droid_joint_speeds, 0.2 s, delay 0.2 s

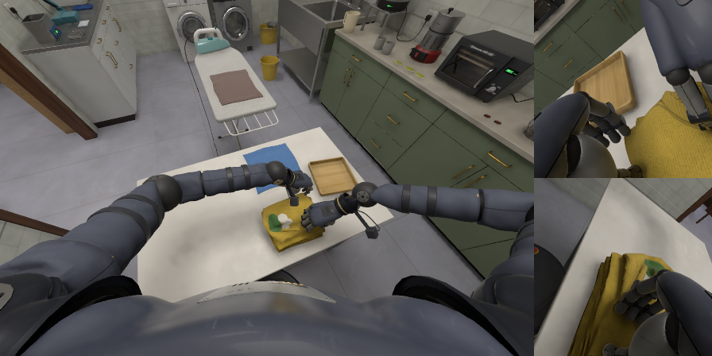R joints 61 61 -106 112 100 -35 -68, 323 -179 95, -1 2 -100, -17 98 2, 37, tips 15 21 124, 21 73 125, 4 72 125, -12 73 121, -28 75 109. L joints 52 10 -86 83 48 -44 9, 457 -133 99, 1 -3 -100, -38 92 -3, 35, tips 15 -22 124, 21 -72 125, 4 -72 125, -13 -72 122, -28 -74 109. Torso joints 844. Base. Head 0 57. Camera 120 0 742, 54 0 -84, 0 -100 0

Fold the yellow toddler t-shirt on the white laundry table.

[-0.05, -0.05, 0.00, -0.06, 0.01, 0.01, -0.07, 0.62, 0.000, 0.000, 0.000, 0.000, 0.000, 0.000, 0.000, 0.000, 0.000, 0.000, 0.000, 0.000, 0.000, 0.000, 0.000, -0.03, -0.02, -0.02, -0.07, -0.01, 0.05, -0.03, 0.64, 0.000, 0.000, 0.000, 0.000, 0.000, 0.000, 0.000, 0.000, 0.000, 0.000, 0.000, 0.000, 0.000, 0.000, 0.000, 0.000, 0.000, 0.000, 0.00, 0.00, 0.00]
